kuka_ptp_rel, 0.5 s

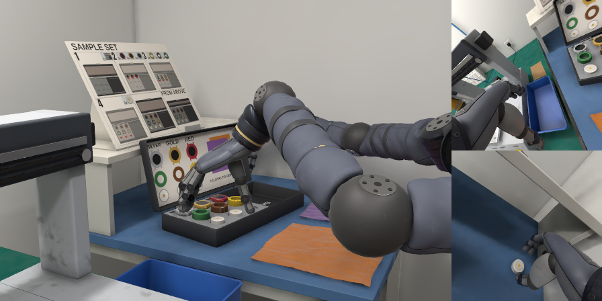R joints 54 72 -21 32 68 -55 -15, 480 -835 47, 13 -3 -99, 80 -59 12, 47, tips 15 15 124, 24 78 125, 7 78 125, -10 40 66, -21 39 59. L joints 89 5 -70 85 55 -91 58, 572 -88 156, 0 0 -100, -97 26 0, 96, tips 15 12 123, 21 -106 124, 4 -106 125, -13 -107 122, -28 -104 102. Torso joints 587. Base. Camera 584 754 432, -3 -98 -20, -100 3 0

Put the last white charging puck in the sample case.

R: PTP_REL {A1 0.31, A2 -0.90, A3 -0.33, A4 -1.33, A5 -0.61, A6 0.45, A7 -0.63}
R: GRIP(45.6)
R: SET_thumb({thumb_x 0.0, thumb_y 1.2, thumb_z 0.0})
R: SET_index({index_x 0.0, index_y -1.2, index_z 0.0})
R: SET_middle({middle_x 0.0, middle_y -1.0, middle_z 0.0})
